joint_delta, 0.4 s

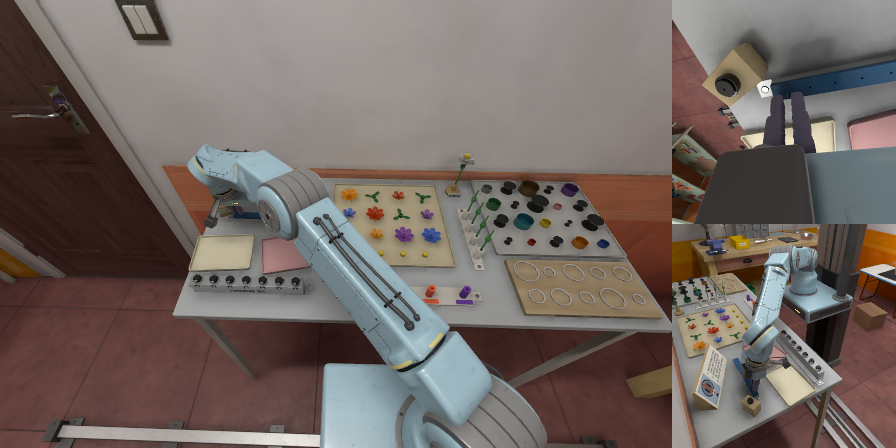R joints -41 69 10 46 -37 69 34, 594 492 46, 17 0 -99, -1 -100 0, 8. Torso joints 496. Base. Camera 16 186 698, 63 1 -77, 2 -100 0

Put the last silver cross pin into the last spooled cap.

R501501500502501497500501 B500500500
